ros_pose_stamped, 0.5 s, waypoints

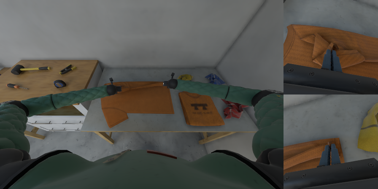R 820 -258 837, 71 0 -71, 0 -100 0, 5. L 749 237 842, 70 0 -71, 0 -100 0, 3. Base. Head 0 53. Camera 137 0 1553, 60 0 -80, 0 -100 0
right_pose: {position: {x: 0.8203, y: -0.2578, z: 0.8369}, orientation: {x: 0.924, y: 0.001, z: 0.383, w: 0.000}}
right_gripper: {position: 0.0055}
left_pose: {position: {x: 0.7494, y: 0.2373, z: 0.8423}, orientation: {x: 0.925, y: -0.002, z: 0.380, w: 0.002}}
left_gripper: {position: 0.0034}
base: {forward: 0.0000, left: 0.0000, turn_left: 0.000}
head: {pan: 0.000, tilt: 0.919}

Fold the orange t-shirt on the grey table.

right_pose: {position: {x: 0.8205, y: -0.2577, z: 0.8369}, orientation: {x: 0.926, y: 0.001, z: 0.377, w: 0.000}}
right_gripper: {position: 0.0070}
left_pose: {position: {x: 0.7494, y: 0.2376, z: 0.8398}, orientation: {x: 0.925, y: -0.001, z: 0.380, w: 0.001}}
left_gripper: {position: 0.0013}
base: {forward: 0.0003, left: -0.0006, turn_left: 0.000}
head: {pan: -0.001, tilt: 0.919}
